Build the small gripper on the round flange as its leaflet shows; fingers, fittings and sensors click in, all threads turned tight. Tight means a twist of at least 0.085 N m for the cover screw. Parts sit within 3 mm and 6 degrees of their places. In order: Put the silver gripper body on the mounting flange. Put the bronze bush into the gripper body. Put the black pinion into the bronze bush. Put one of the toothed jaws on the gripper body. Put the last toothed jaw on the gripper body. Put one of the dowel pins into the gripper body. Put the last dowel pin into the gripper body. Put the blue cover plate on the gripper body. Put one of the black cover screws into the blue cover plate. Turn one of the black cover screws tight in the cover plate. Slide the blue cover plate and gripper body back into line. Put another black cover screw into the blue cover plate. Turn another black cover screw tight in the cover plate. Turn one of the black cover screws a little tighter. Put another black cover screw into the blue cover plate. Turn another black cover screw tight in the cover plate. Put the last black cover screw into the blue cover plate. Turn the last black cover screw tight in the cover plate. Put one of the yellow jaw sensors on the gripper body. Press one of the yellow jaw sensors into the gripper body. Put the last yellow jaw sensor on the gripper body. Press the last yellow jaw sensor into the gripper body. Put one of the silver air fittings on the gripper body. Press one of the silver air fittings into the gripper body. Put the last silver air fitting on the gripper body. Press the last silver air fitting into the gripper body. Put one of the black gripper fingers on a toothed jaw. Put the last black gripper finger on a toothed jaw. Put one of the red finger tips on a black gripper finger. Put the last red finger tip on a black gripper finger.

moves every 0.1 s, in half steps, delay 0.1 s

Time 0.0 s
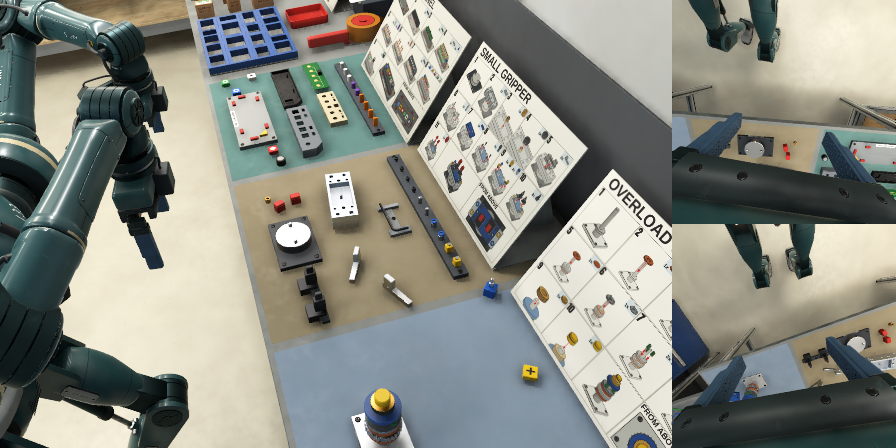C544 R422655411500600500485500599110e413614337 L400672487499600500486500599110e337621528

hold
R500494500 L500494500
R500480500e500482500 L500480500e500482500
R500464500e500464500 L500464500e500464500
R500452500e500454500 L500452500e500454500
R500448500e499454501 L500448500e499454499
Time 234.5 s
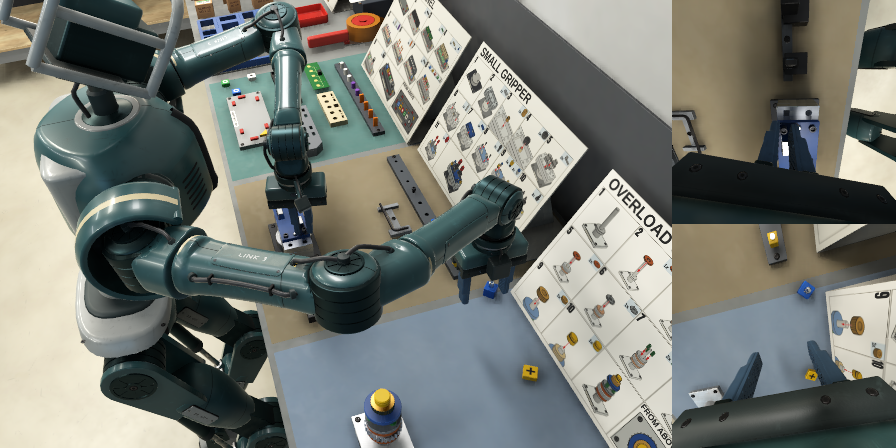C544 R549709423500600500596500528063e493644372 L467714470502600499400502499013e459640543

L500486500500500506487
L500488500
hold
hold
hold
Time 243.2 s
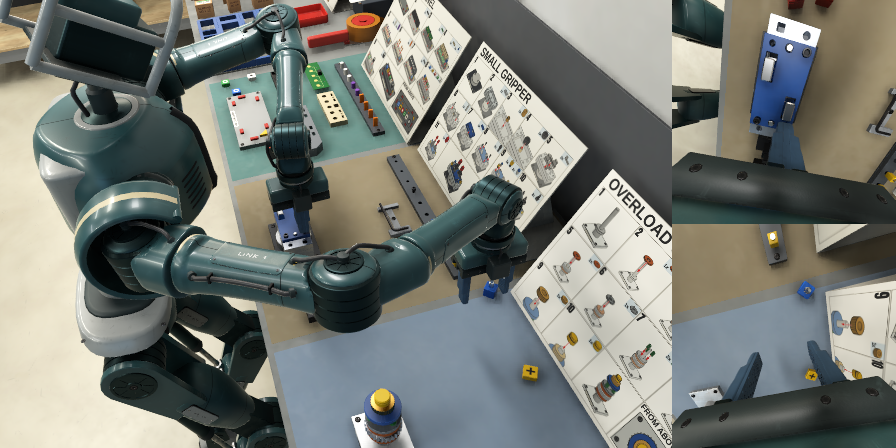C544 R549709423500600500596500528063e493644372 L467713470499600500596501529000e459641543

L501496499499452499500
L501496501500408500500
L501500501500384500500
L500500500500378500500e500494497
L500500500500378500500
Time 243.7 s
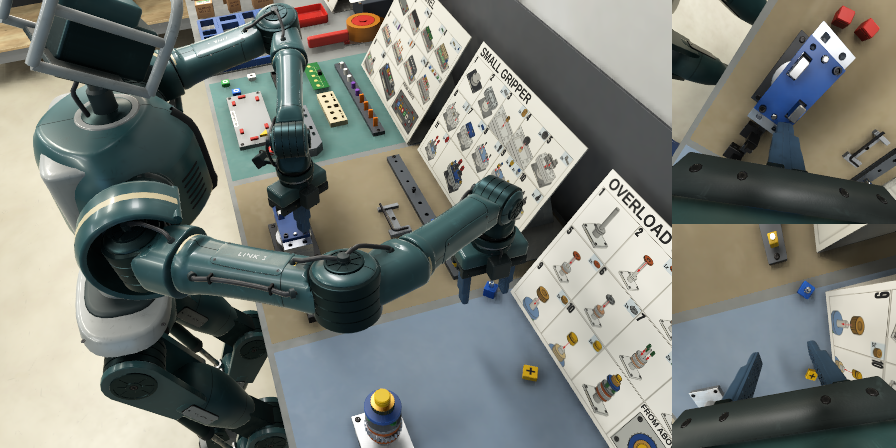C544 R549709423500600500596500528063e493644372 L467713470499600500557501582000e459641543

L500500500500378500500
L500500500500378500500e500494497
L500500500499378499500
L500500500499378499500e499492499
L500502500499378501500
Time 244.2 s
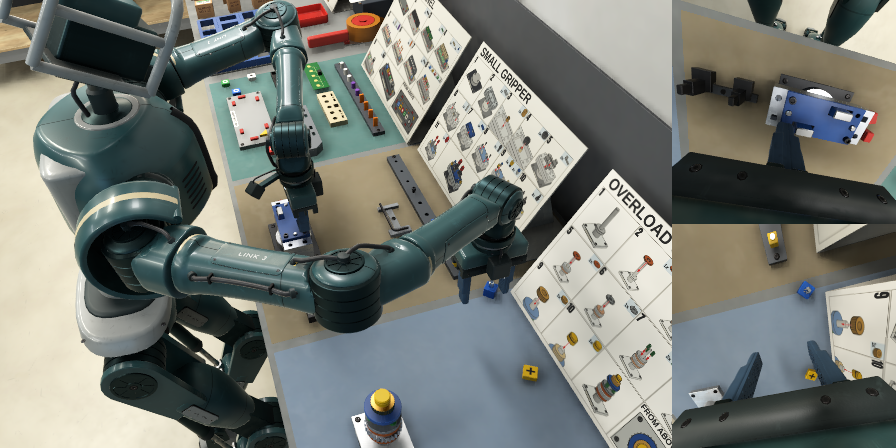C544 R549709423500600500596500528063e493644372 L467712470500600500452500588000e459639542

L500500500499378501500
L500500500500378500500e499488501
L499500501500378500500
L500500500500378500500
L500500500500378500500
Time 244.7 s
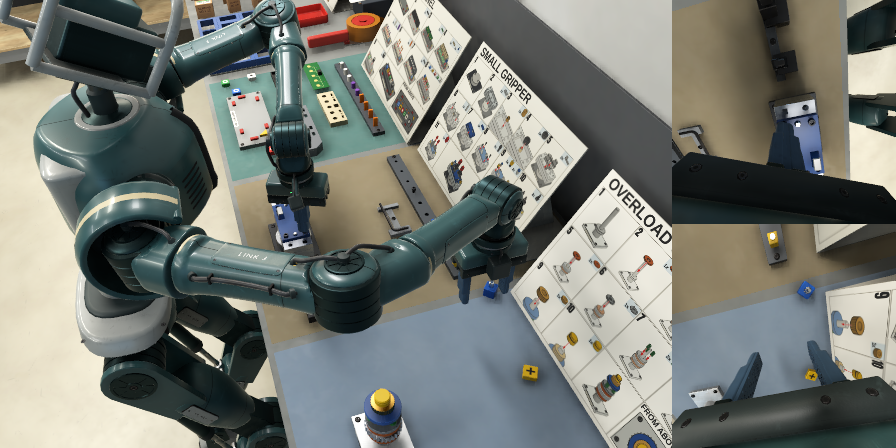C544 R549709423500600500596500528063e493644372 L467713470499600499400499495000e459637542

L500500500500378500500e499486496
L499500499500378500500
L499500499500378500500
L499500499500380500500
L500500500500380500500
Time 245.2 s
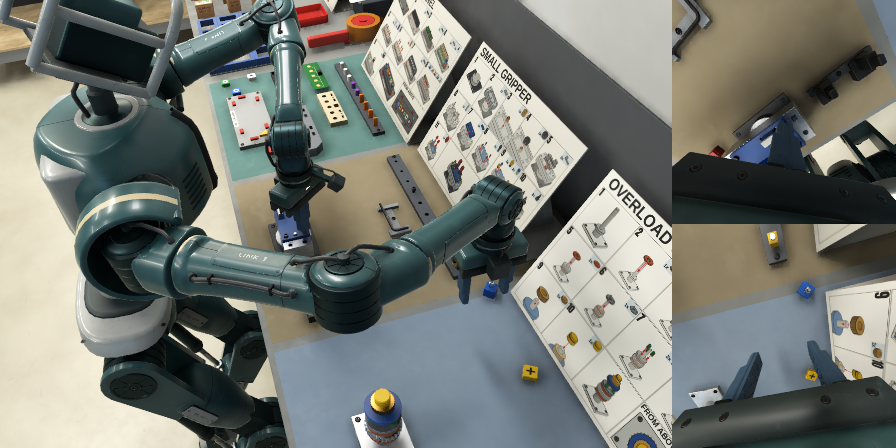C544 R549709423500600500596500528063e493644372 L467713470499600499461499408000e459634541

L500500500500378500500
L500500500500378500500e499484496
L500500500500378500500
L501500499500378500500
L500500500500378500500
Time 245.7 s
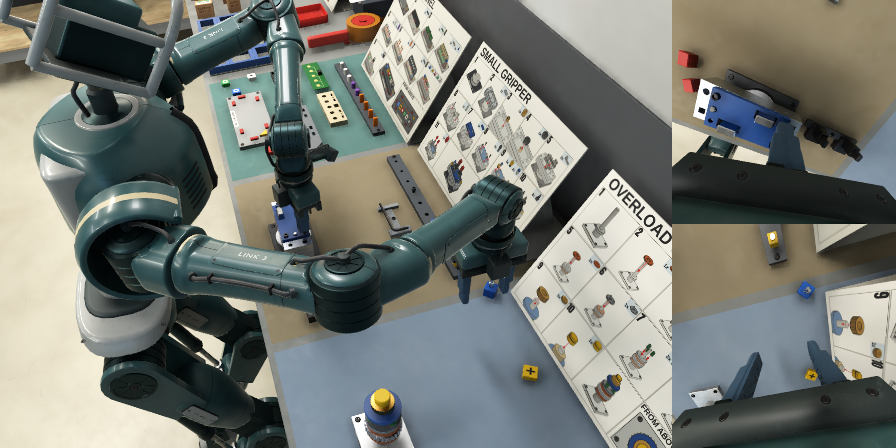C544 R549709423500600500596500528063e493644372 L466713470499600499565500424000e458631540

L500500500500386500500
L500506500500428500500e499488496
L500510500500480500500
L500508500500544500500
L500506500500596500500
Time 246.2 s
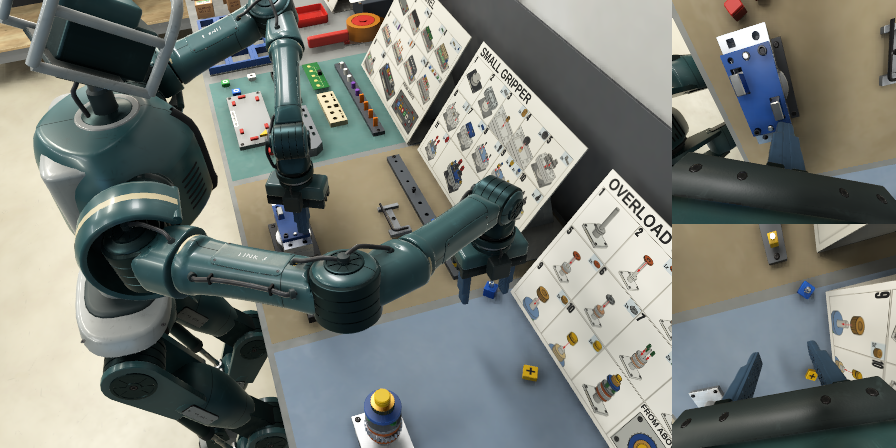C544 R549709423500600500596500528063e493644372 L467713470499600500598500478000e458629539

L500508500500620500500
L500508500500624500500
L503508500500624500500
L503508500500624500500
L503508500500624500500e501510501
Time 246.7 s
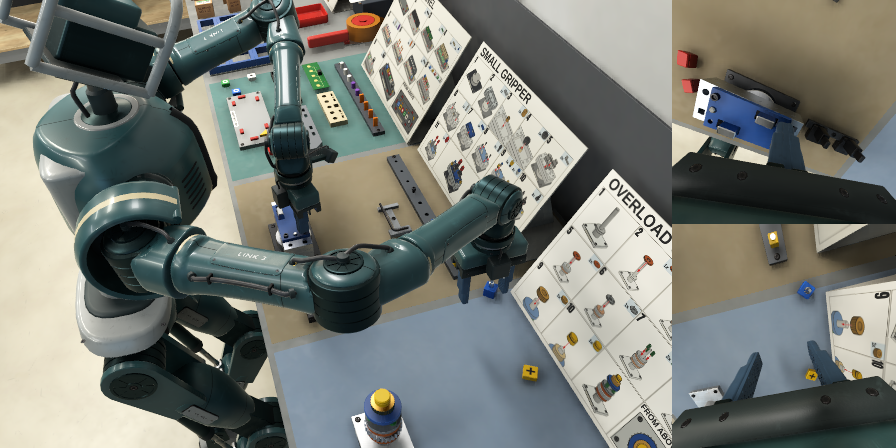C544 R548709423500600500596500528063e493644372 L466713470499600500525500403000e459634540

L504508499500624500500e501506501
L504508499500626500500
L503508497499626499500
L503508497497624500500
L503508497499624501500
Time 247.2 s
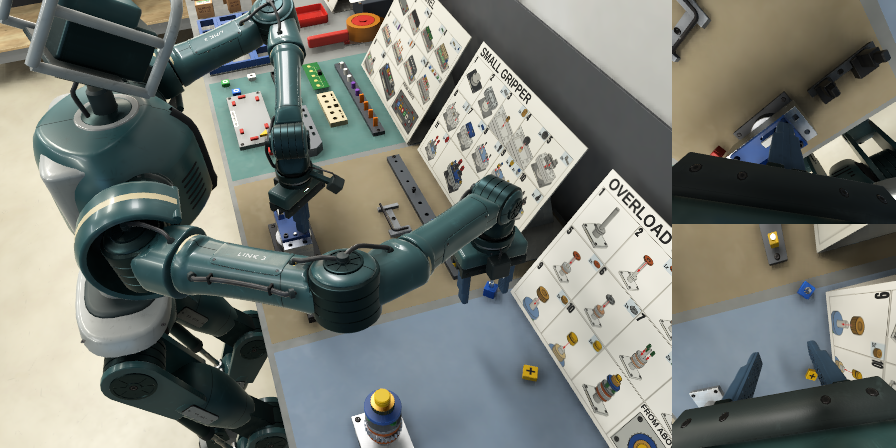C544 R548709423500600500596500528063e493644372 L466713470500600500424500435000e459636541

L503508497500624500500
L503508497499624499500e501506499
L503508497499626499500
L501508499500624500500
L503508497500624500500
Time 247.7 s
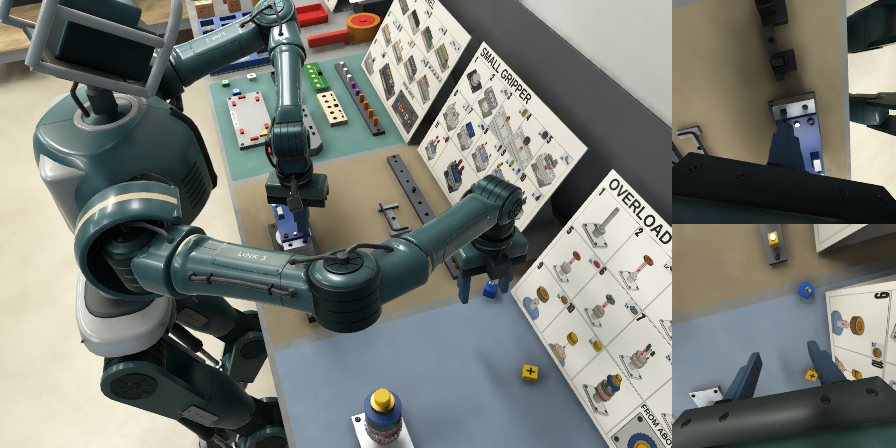C544 R548709423500600500596500528063e493644372 L466713470500600500404500529000e459637542

L503508497500624500500
L501508499500624500500
L501508499500624500500
L501508499500624500500e501506499
L501508499500626500500e501506499
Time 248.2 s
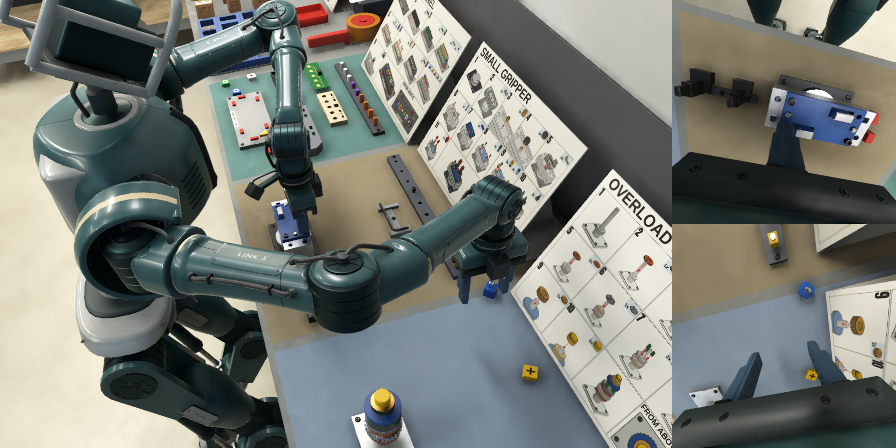C544 R548709423500600500596500528063e493644372 L466713470499600500494500600000e459639542

L501508499500624500500e501508499
L503508497500624500500e501508499
L503508497500624500500e501510501
L503508497500616500500e501508501
L501508499500574500500
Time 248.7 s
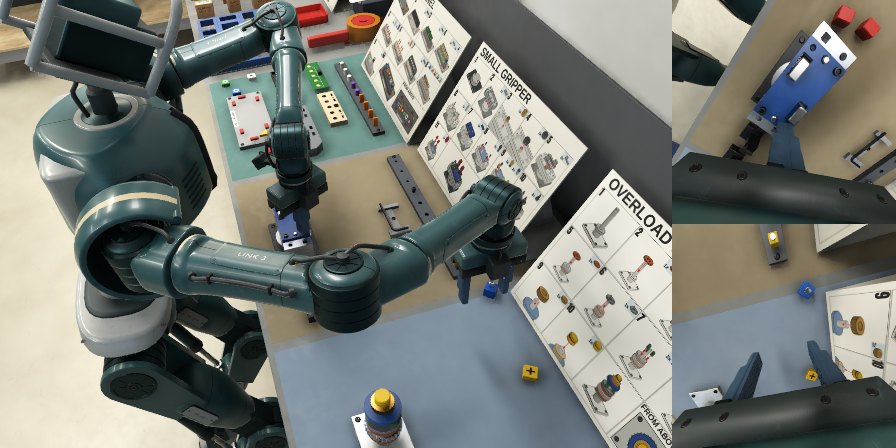C544 R548709423500600500596500528063e493644372 L466713470499600500587501550000e459640542

L501508499500530500500
hold
hold
L501502499
L501498499500494500500
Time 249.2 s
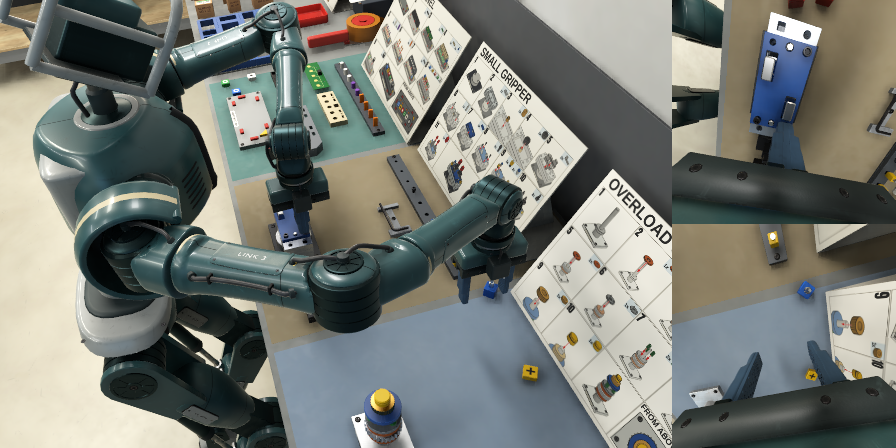C544 R549709423500600500596500528063e493644372 L466713470499600500596501529000e459640542

L501496499499452499500
L500496500499406499500
L501498501500384500500
L501500501499378501500e499490499
L500500500500378500500
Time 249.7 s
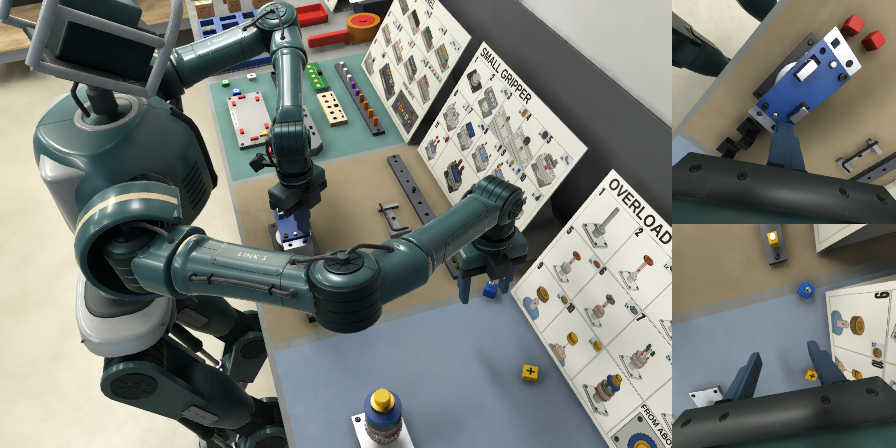C544 R549709423500600500596500528063e493644372 L467713470499600499547501588000e459639542

L499500501500378500500
L500500500500378500500
L500500500500380500500
L500500500500378500500e499490499
L500500500499378499500
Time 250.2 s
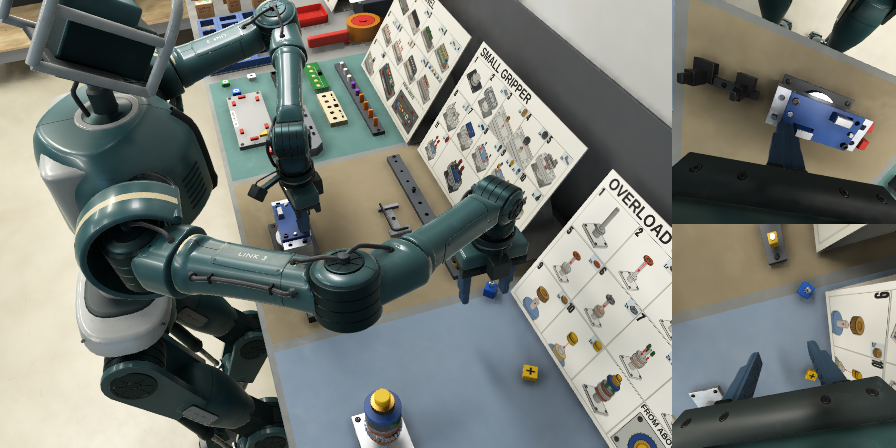C544 R549709423500600500596500528063e493644372 L467713470499600500442500581000e459637542

L500500500499378499500
L499500501500378500500e499488499
L499502501500378500500
L500500500500378500500
L499500499499380501500
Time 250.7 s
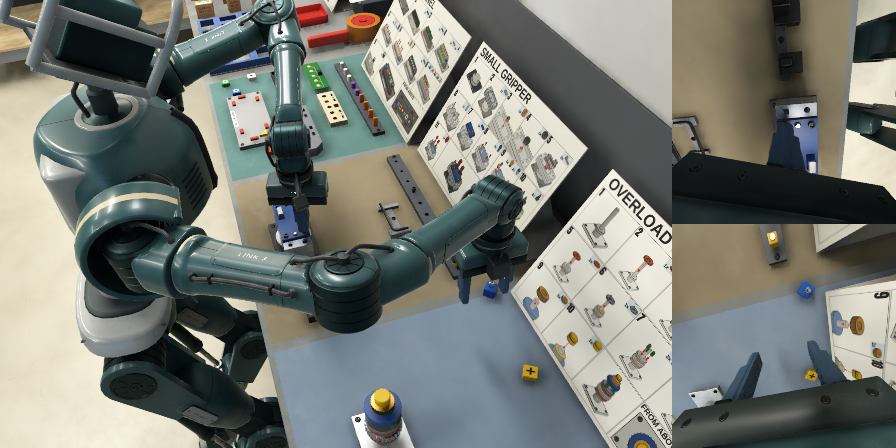C544 R549709423500600500596500528063e493644372 L467713470499600500401499484000e459635541

L500500500500378500500
L500500500500378500500e499484493
L500500500500378500500
L500500500500378500500
L500502500500378500500
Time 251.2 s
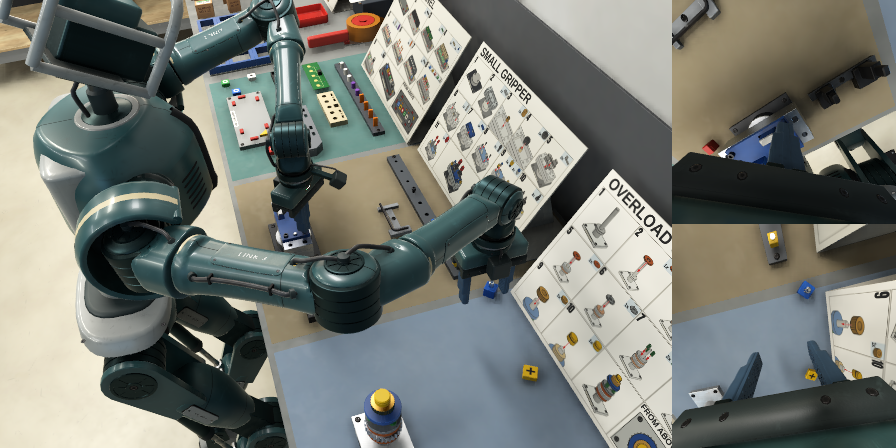C544 R549709423500600500596500528063e493644372 L466713470499600499471499404000e458632540

L501500499500378500500
L500500497500378500500e499484493
L499500499500380500500
L500500500500380500500
L500500500500378500500
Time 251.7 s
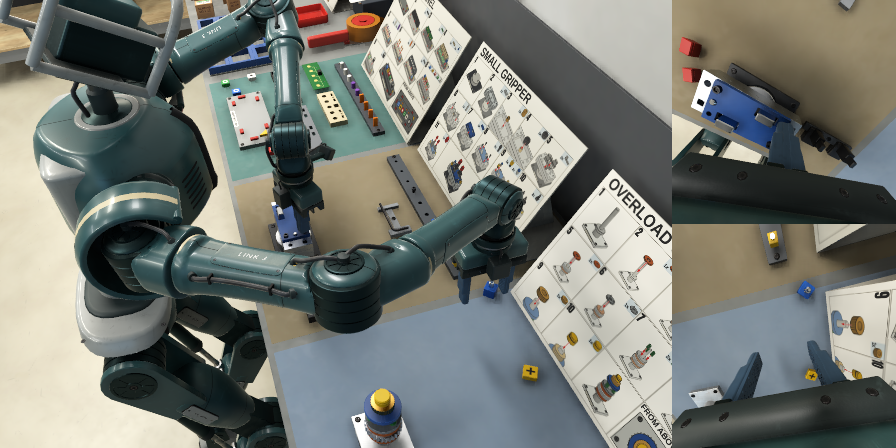C544 R549709423500600500596500528063e493644372 L467713470499600499572500431000e458629539

L500500500500386500500e498482489
L500506500500428500500
L500510500500480500500
L500508500500544500500
L500508500500594500500
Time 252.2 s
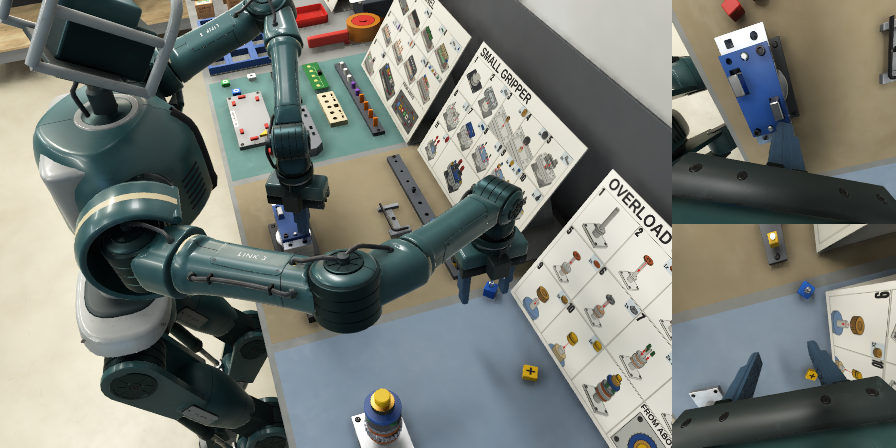C544 R548709423500600500596500528063e493644372 L467713470500600499594500466000e458627538

L500508500500620500500
L500508500500624500500
L501508501500624500500
L503508500500626500500e503514503
L503508500500626500500e501508501
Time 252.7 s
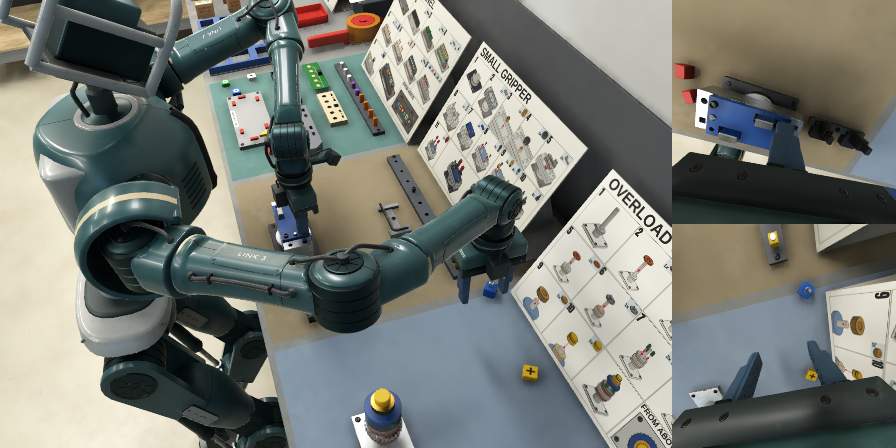C544 R548709423500600500596500528063e493644372 L466713470499600500513500401000e458631539

L504508499500624500500
L504508499500622500500
L504508499499624499500
L503508497499624499500
L503508497500624500500
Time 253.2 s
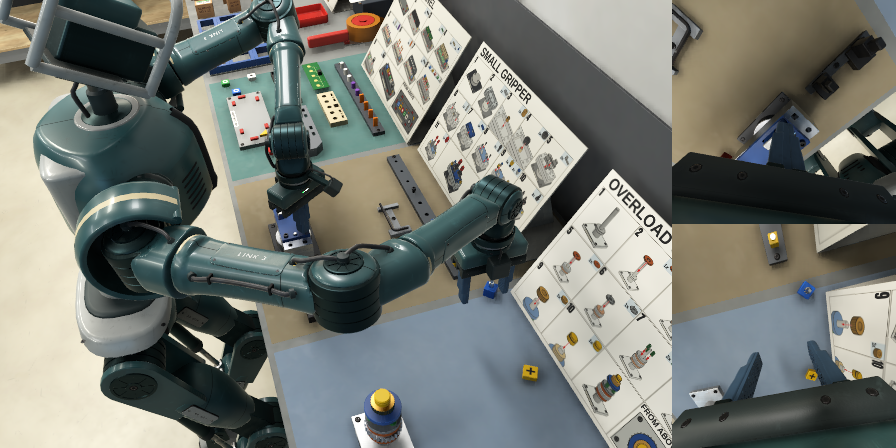C544 R548709423500600500596500528063e493644372 L466713470500600500424500435000e458633540

L503508497499624501500e503514500
L503508497499626501500e501510501
L501508499500626500500e501510501
L501508499500624500500e503514500
L501508499499624501500e501512504
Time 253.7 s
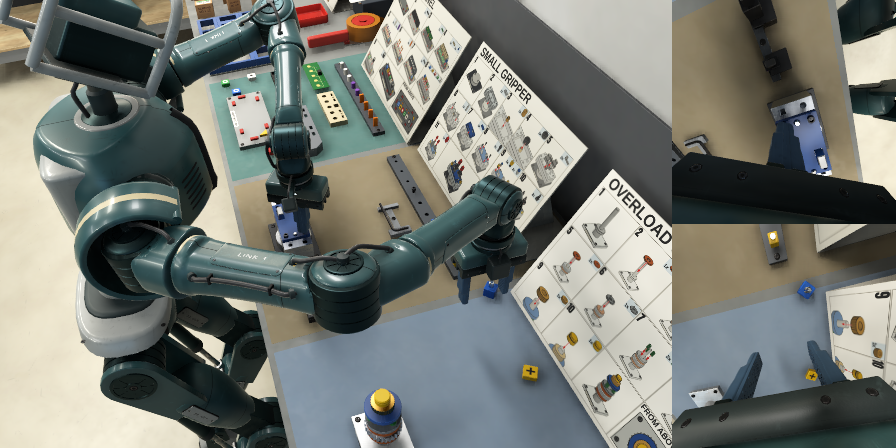C544 R549709423500600500596500528063e493644372 L467713470499600500413499550000e459636541

L503508497499624501500
L502508496500624500500
L502508496500624500500
L502508496500626500500
L502508496499624501500e501508501
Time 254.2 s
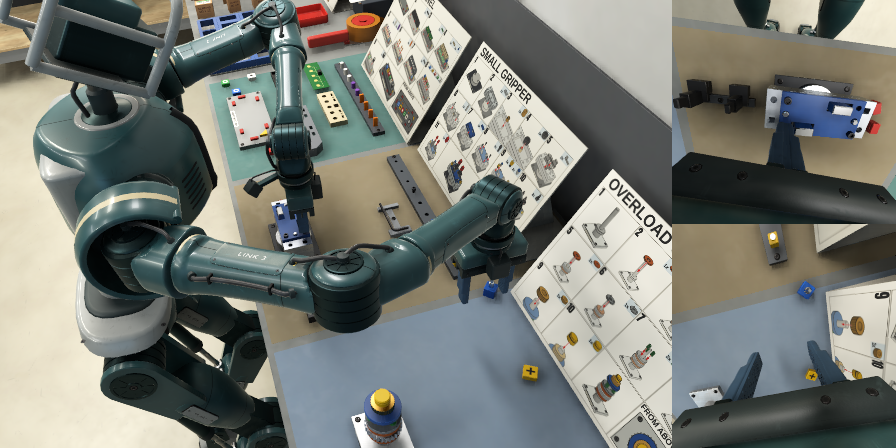C544 R548709423500600500596500528063e493644372 L467713470499600500506500600000e459638542

L502508496497624500500e500504503
L500508497497624500500
L500508497500626500500
L501508499500616500500
L501508499500576500500
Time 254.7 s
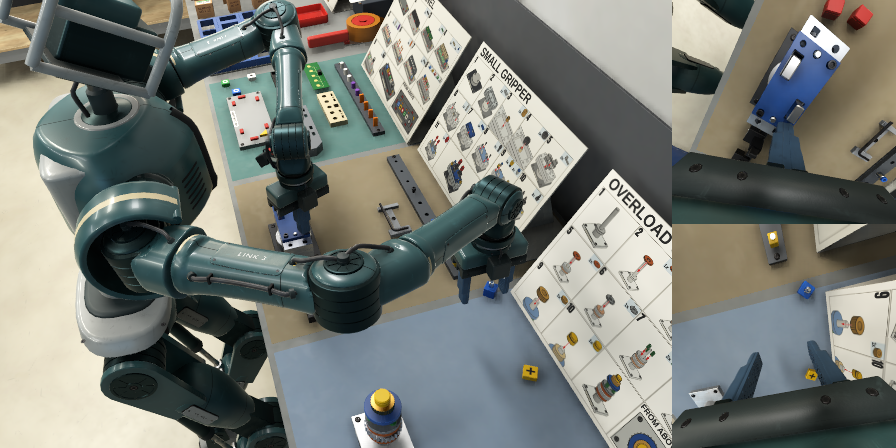C544 R548709423500600500596500528063e493644372 L466713470499600500591501541000e459639542

hold
hold
hold
L501502499
L501498499500494500500
L501496499499452499500
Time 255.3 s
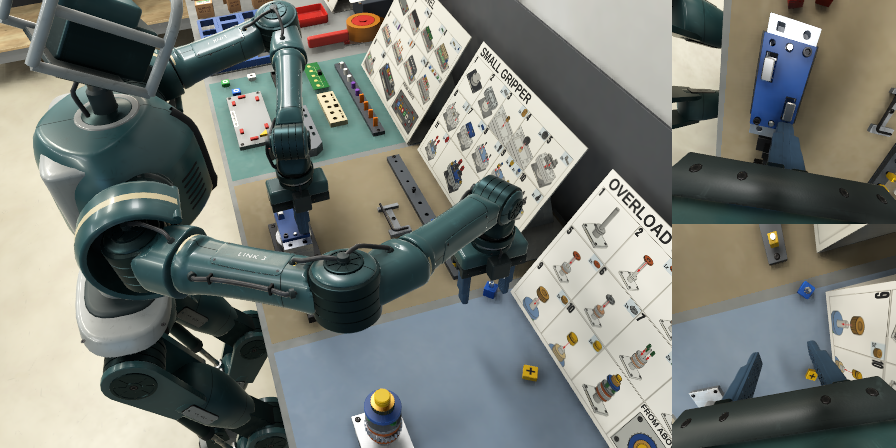C544 R549709423500600500596500528063e493644372 L467713470499600500595501531000e459639542

L501496499499408499500e499490499
L500498500500384500500
L500500500500378500500
L500502500500378500500
L500500500499378501500e499490499
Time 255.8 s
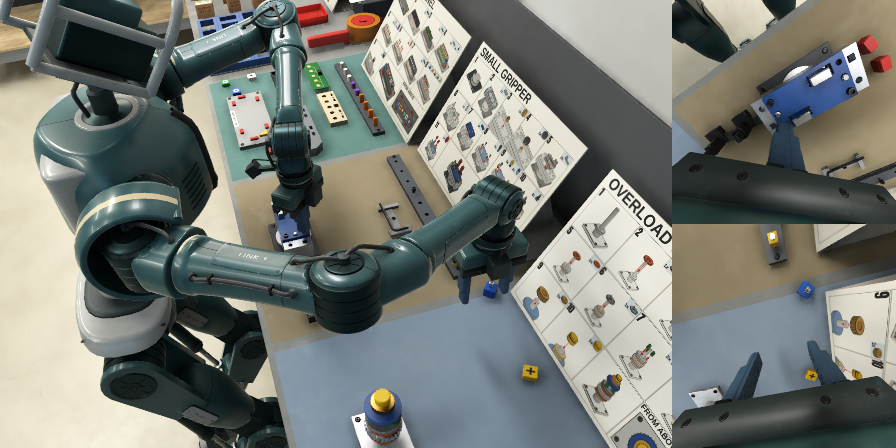C544 R549709423500600500596500528063e493644372 L467713470500600500538500593000e459638542

L500500500499378501500
L501500501500378500500
L501500501500378500500
L500500500499378499500
L499500501500378500500e499488496
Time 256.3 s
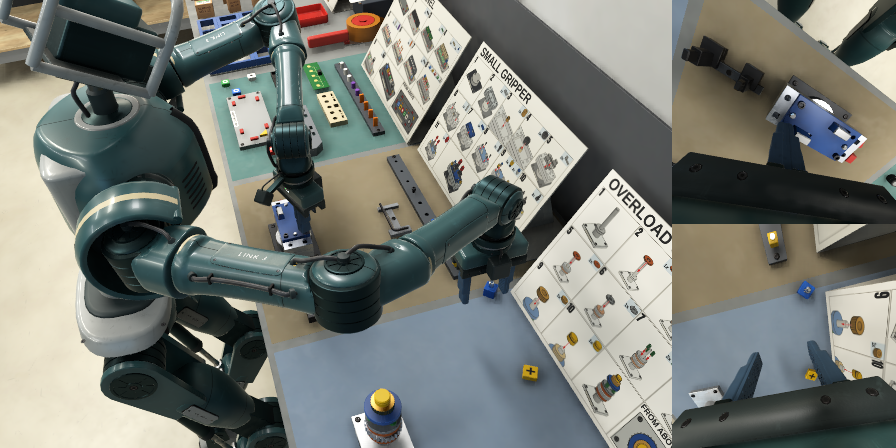C544 R549709423500600500596500528063e493644372 L467713470499600499426500567000e459636541

L499500501500378500500
L500500500500378500500
L499500499500378500500
L500500500500378500500e499484493
L500500500500378500500
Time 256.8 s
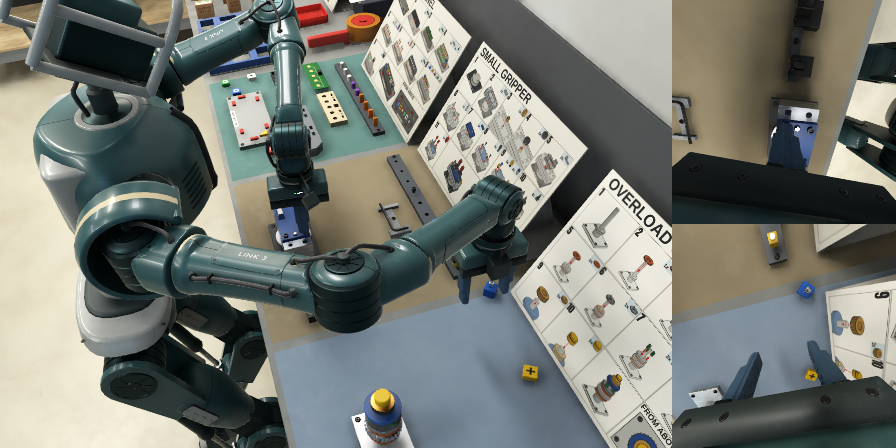C544 R549709423500600500596500528063e493644372 L467713470499600499407499463000e458633540

L500500500500378500500
L499500499500378500500
L499500499500378500500e498482494
L499500499500378500500
L500500500500380500500
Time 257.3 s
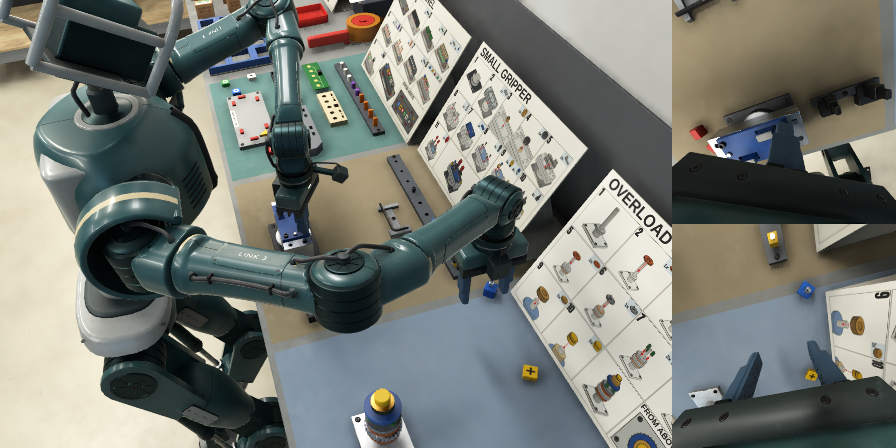C544 R549709423500600500596500528063e493644372 L466713470499600499493499400000e458629539

L501500499500380500500
L500500500500378500500
L500500500500378500500e496480490
L500500500500378500500
L501500499500386500500
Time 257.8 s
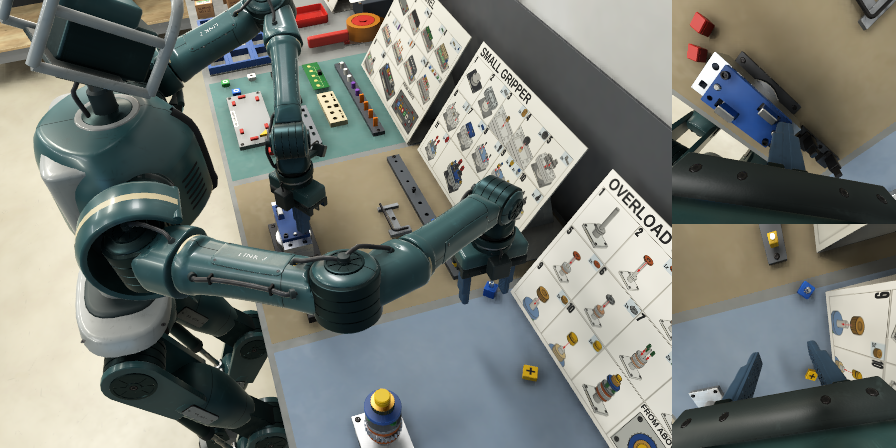C544 R549709423500600500596500528063e493644372 L467713470499600499586500449000e457625537

L500506500500428500500
L500510500500480500500
L500508500500544500500
L500508500500594500500
L500508500500618500500
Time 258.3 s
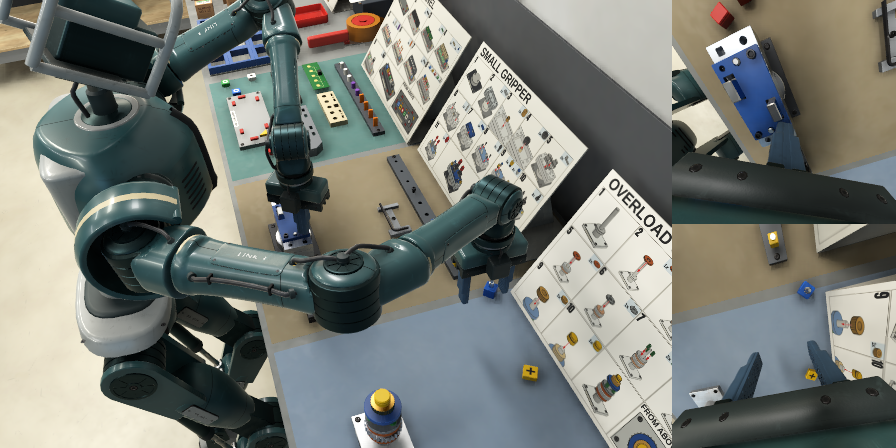C544 R548709423500600500596500528063e493644372 L466714470499600500586500448000e458625537

L500508500500626500500e504516507
L503508500500626500500
L503508500500624500500
L503508500500624500500
L504508499500624500500
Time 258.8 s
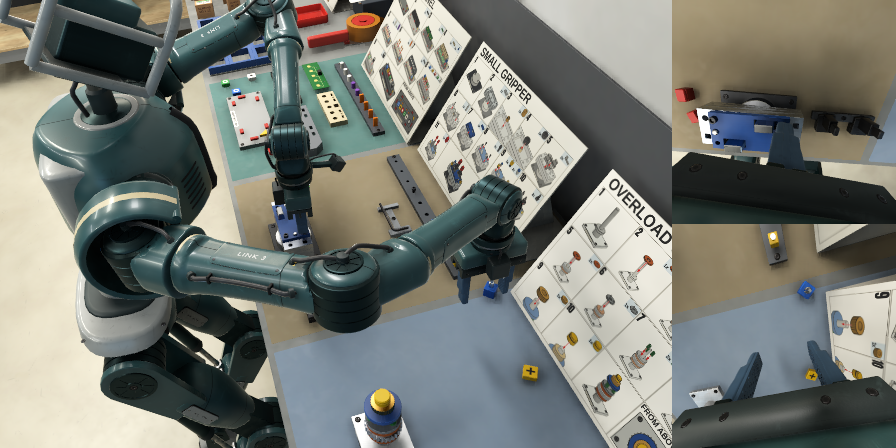C544 R548709423500600500596500528063e493644372 L466714470499600500491500400000e458629539

L504508499500624500500
L504508499499626499500e501512504
L501508499500624500500
L501508499500624500500
L503508500499624501500
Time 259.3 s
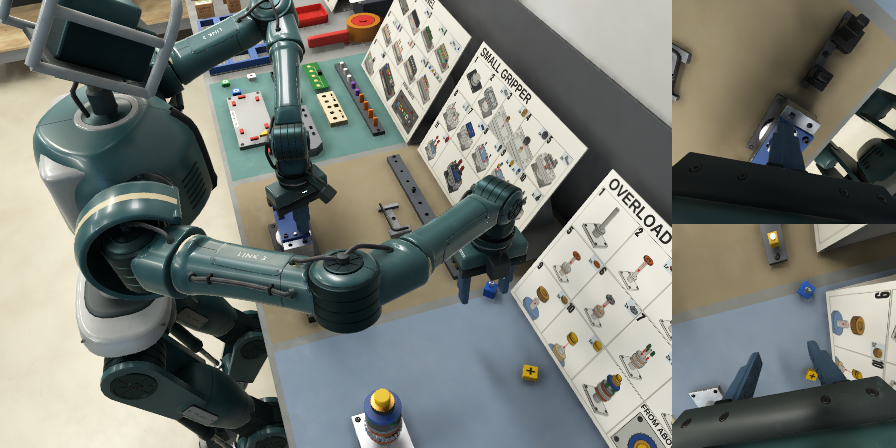C544 R548709423500600500596500528063e493644372 L466714470499600500407499464000e459632540

L503508500499624501500
L503508500500624500500e501508501
L503508500499624499500
L504508499500624500500
L503508497500624500500
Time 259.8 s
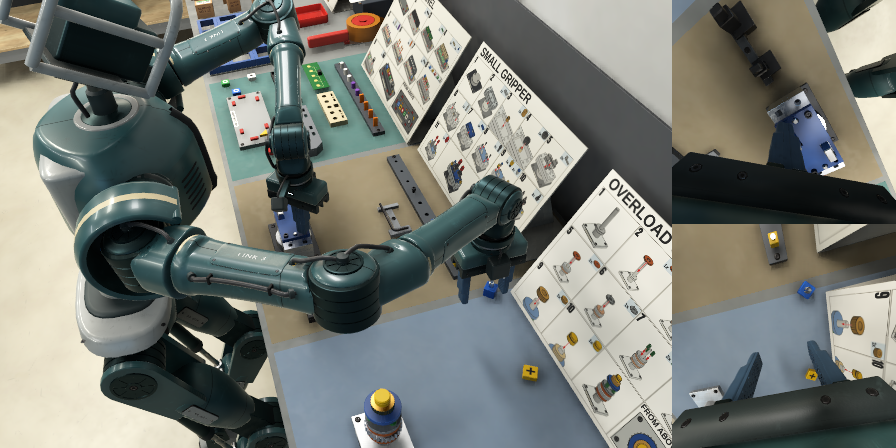C544 R548709423500600500596500528063e493644372 L466714470499600500426500567000e459635541

L503508497500624500500
L503508497499624499500e501510501
L503508497500624500500e501508504
L503508497500626500500e503512500
L501508499500624500500e501510501
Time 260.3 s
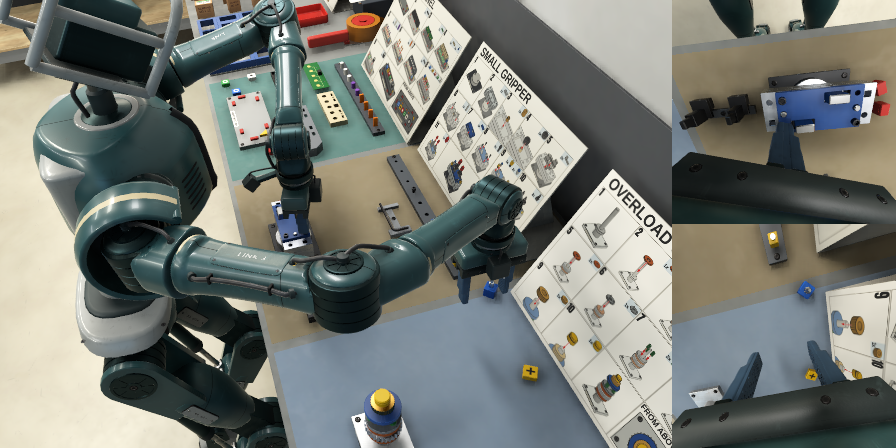C544 R548709423500600500596500528063e493644372 L467714469499600500528501596000e459637541

L501508501500624500500e501508499
L501508501500624500500
L501508501500616500500
L503508500500574500500
L504508502501530499500
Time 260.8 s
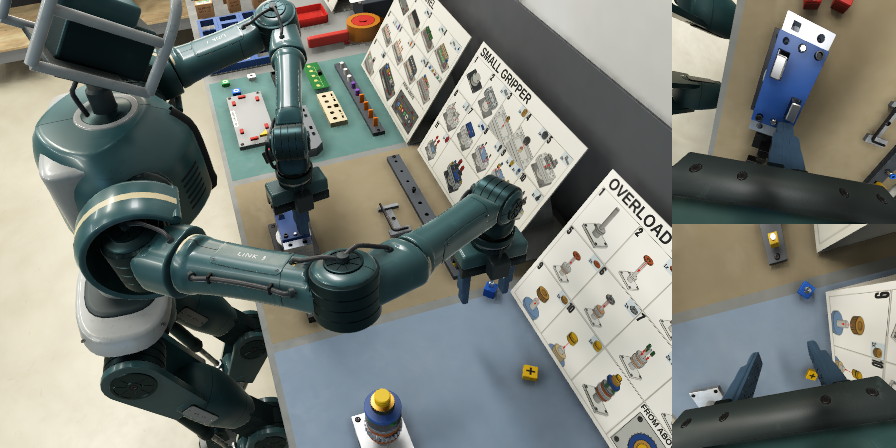C544 R548709423500600500596500528063e493644372 L466714469499600499595501531000e459638542

hold
hold
L504494502
L506482500500494500513
L504480496500452500500
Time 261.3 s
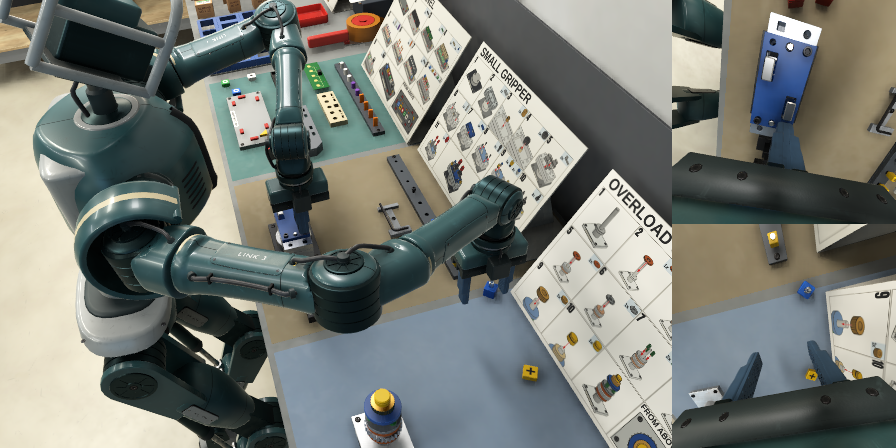C544 R549709423500600500596500528063e493644372 L467712470499600500595501530000e459638542

L506490495499408499500e499484496
L506498498499384499500e499486496
L504502502500388500500
L503502503500428500500
L501500501500472500500
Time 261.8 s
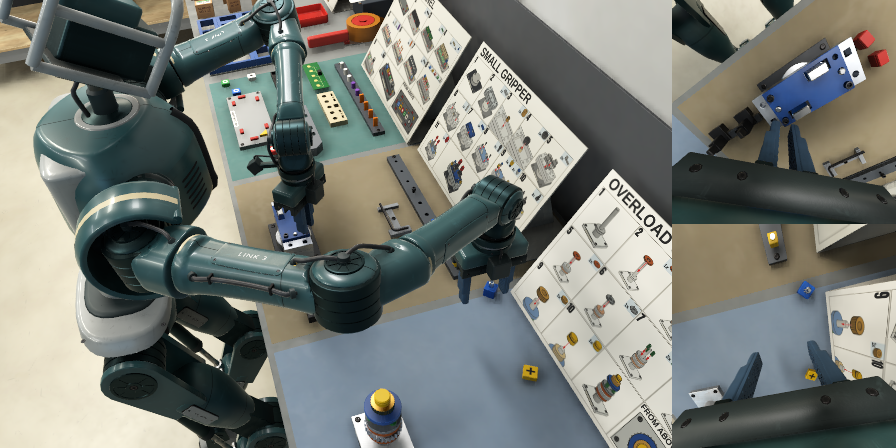C544 R549709423500600500596500528063e493644372 L468711469500600500541500591013e459635541

hold
hold
L500502500500500500500
L499502501500498500500
L499508501
L500514500
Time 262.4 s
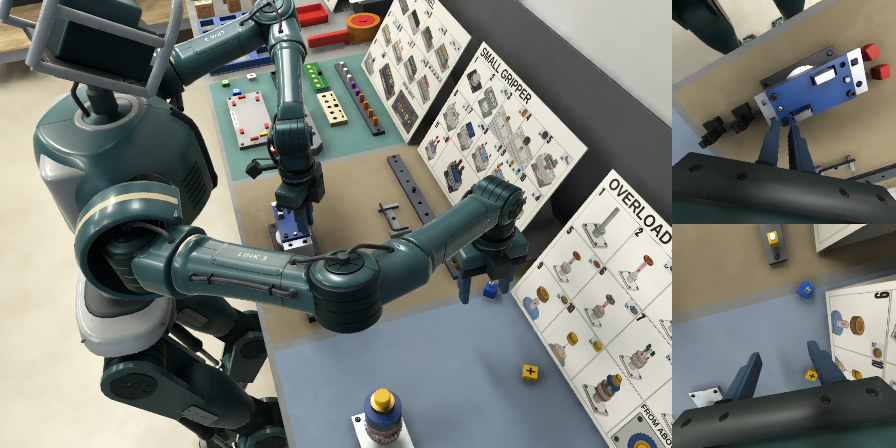C544 R549709423500600500596500528063e493644372 L468711469500600500538500593013e459635541

L500518500
L500516500500500500487
L500510500
hold
hold
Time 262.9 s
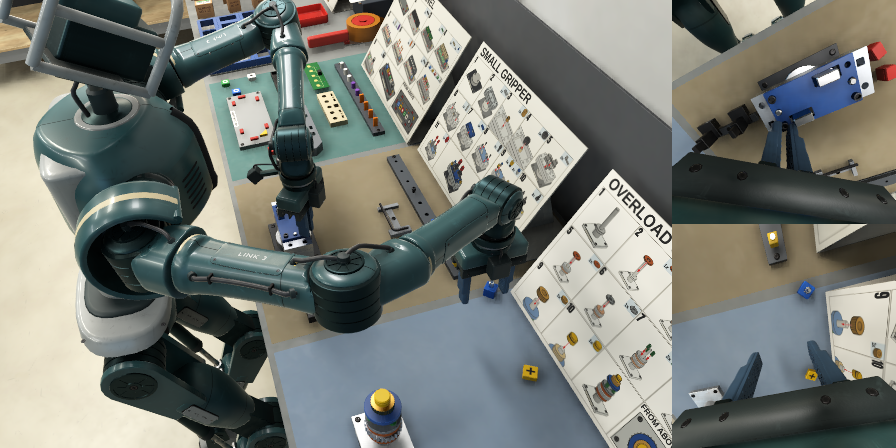C544 R549709423500600500596500528063e493644372 L468714470500600500538500593008e459637541

L500502500500506500500
L499502499500538500500
L499502496500572500500
L496502496500590500500e501504499
L496502496500588500500
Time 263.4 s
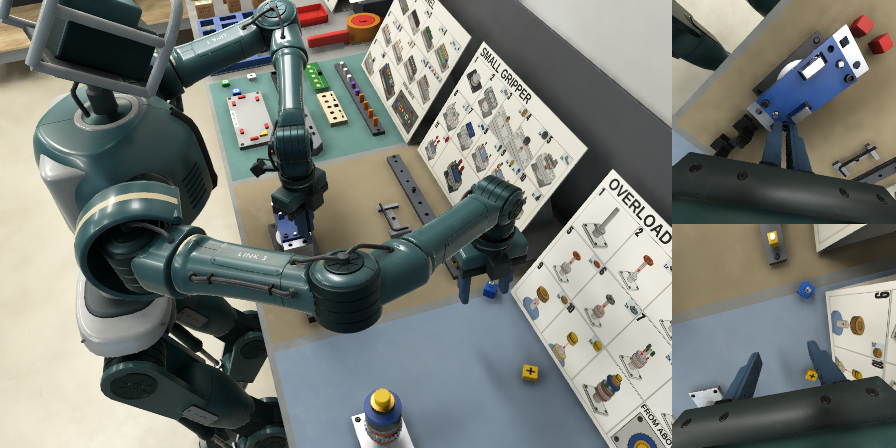C544 R549709423500600500596500528063e493644372 L467714469500600500573500568008e459638541

L497502497500556500500
L499502499500522500510
L499502499500504500505
hold
hold
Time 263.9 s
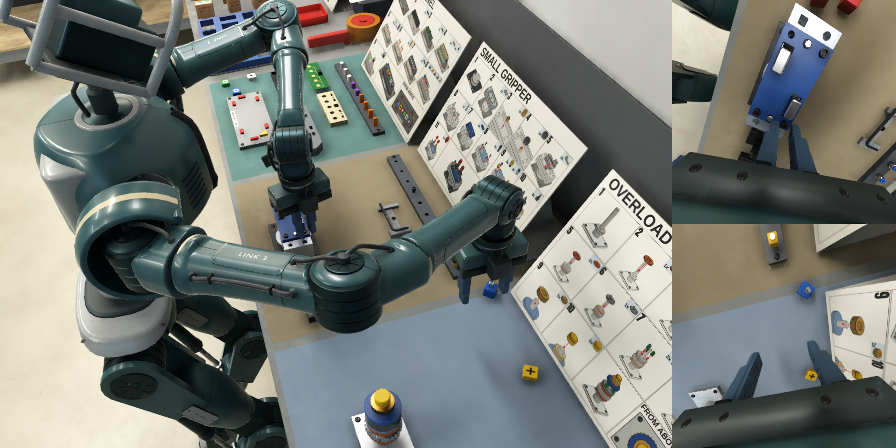C544 R549709423500600500596500528063e493644372 L467714469500600500588500548012e460638540

L499502499499494501500
L500502500499462501500
L501502501500428500500e500494497
L503502503500410500500
L503500503499414499487
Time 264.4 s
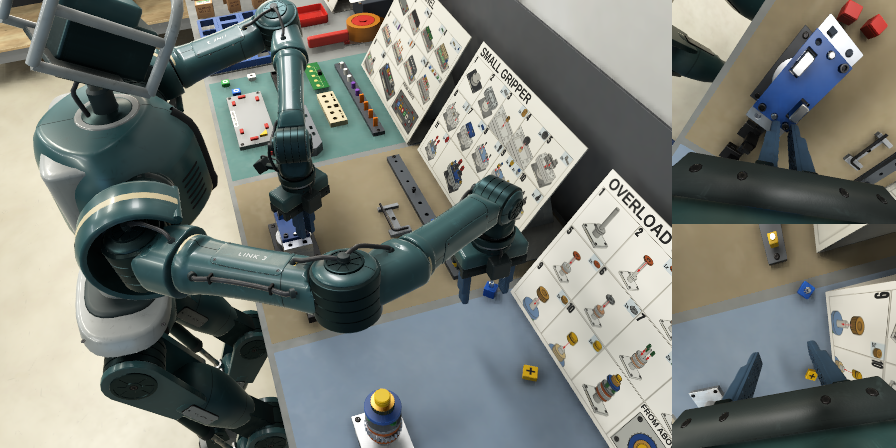C544 R549709423500600500596500528063e493644372 L468715469500600500560500580013e459637540

L501500504500444500500
L499500501500478500500
hold
L500500500499504501500
L499500499499526501500
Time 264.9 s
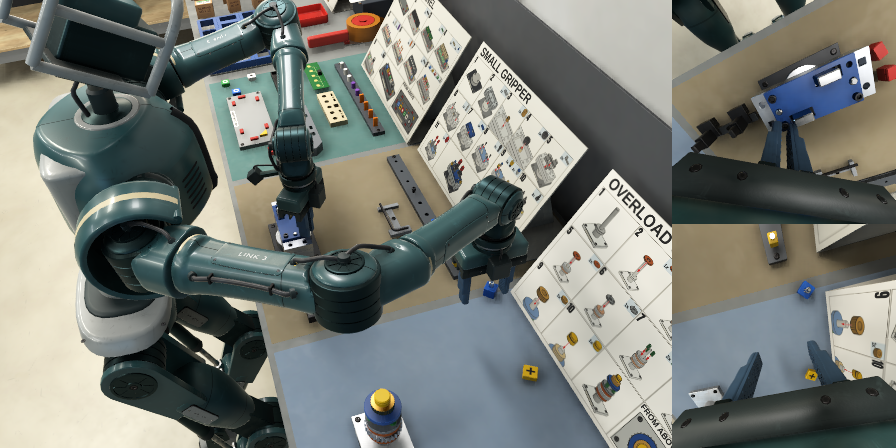C544 R549709423500600500596500528063e493644372 L468715469500600499538501592009e459637541

L499500499500546500500
L499500499500536500500
hold
hold
hold
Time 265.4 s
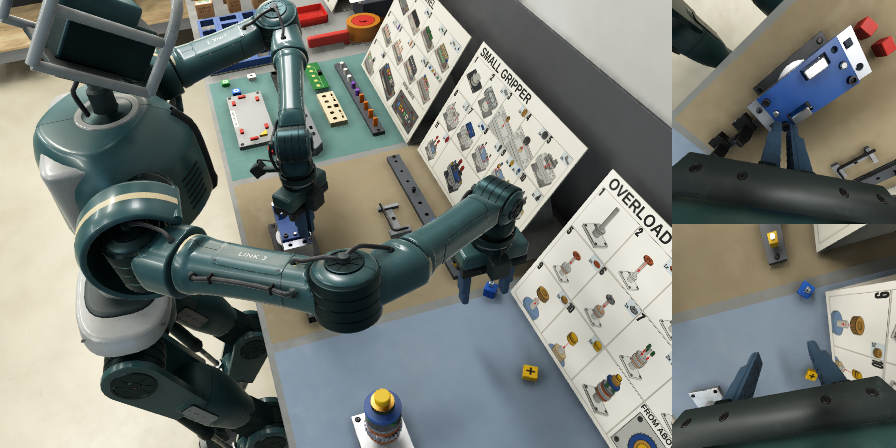C544 R549709423500600500596500528063e493644372 L468715469500600499558501582009e459638541

L499500499500526500500e500494494
L497500497500550500500
L496500498500560500500
L496500498500558500500
L497500500500538500500
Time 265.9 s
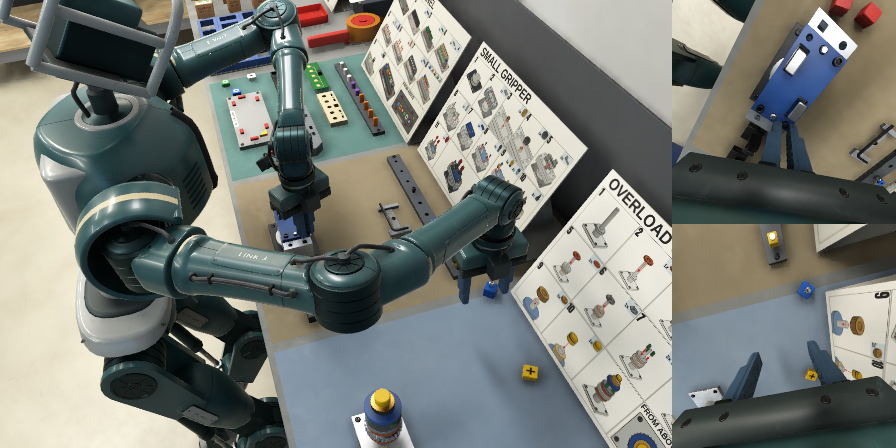C544 R549709423500600500596500528063e493644372 L467715469500600499582501558009e459638541

hold
hold
hold
L500500500501500499510
L500500500501500499504
L500502500500478500500
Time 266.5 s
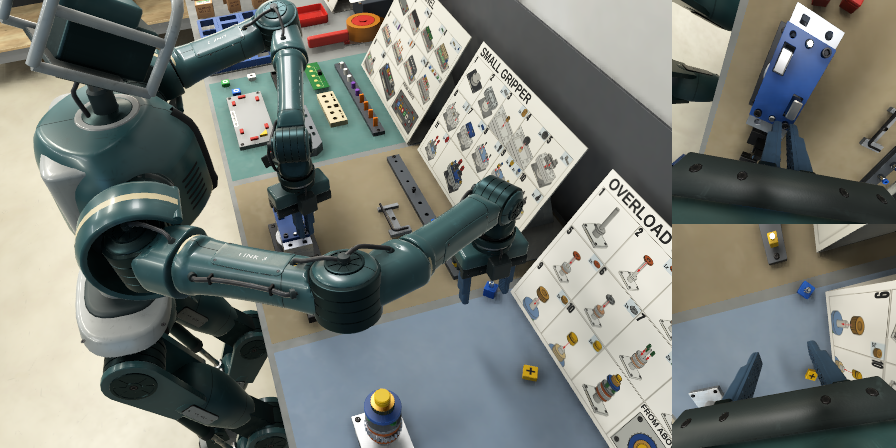C544 R549709423500600500596500528063e493644372 L468715469501600499588500548015e459638541

L499502501499442501500
L501500504499416501500
L504500504500408500500e499490499
L503500503500428500487
L500500500500464500500
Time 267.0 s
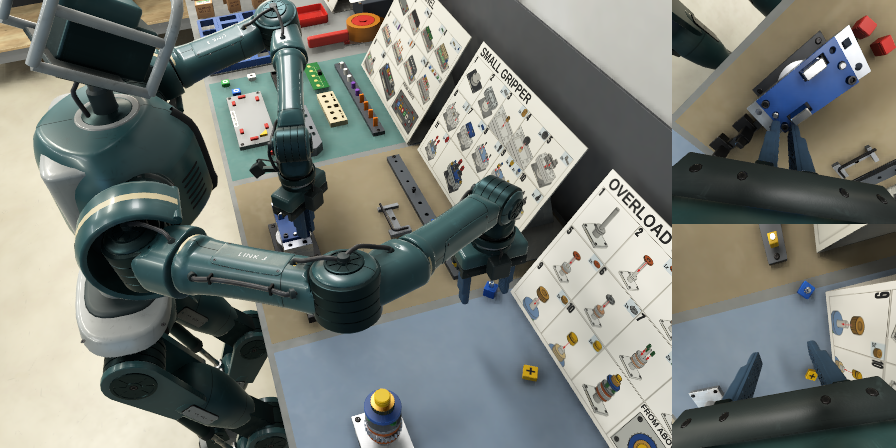C544 R549709423500600500596500528063e493644372 L468715469500600499546500589010e459637541

L500500500
hold
L500500500500514500500
L499500499500538500500
L499500499500542500500
